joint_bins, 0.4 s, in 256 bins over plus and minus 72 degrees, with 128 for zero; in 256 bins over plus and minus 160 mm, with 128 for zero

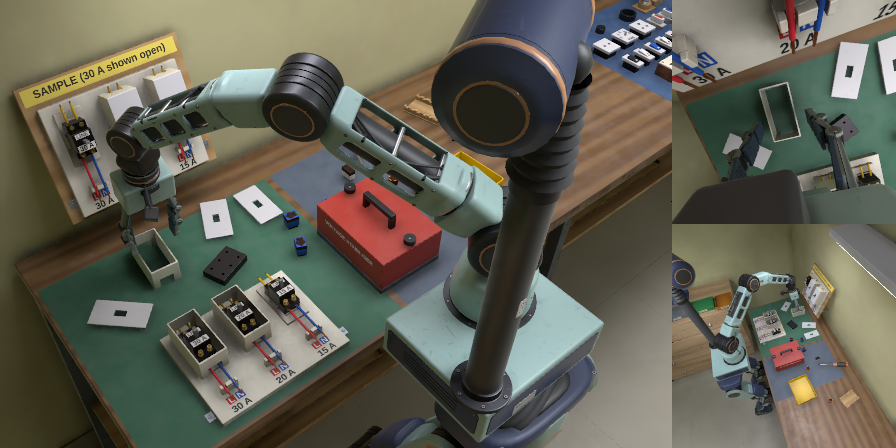R joints -42 51 -14 74 6 49 33, 579 333 899, 15 -2 -99, -6 -100 1, 75. Torso joints 365. Base. Camera -399 664 1920, 55 -44 -71, -62 -79 1

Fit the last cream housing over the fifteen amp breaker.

128 131 128 124 128 129 128 138 128 128 128 128
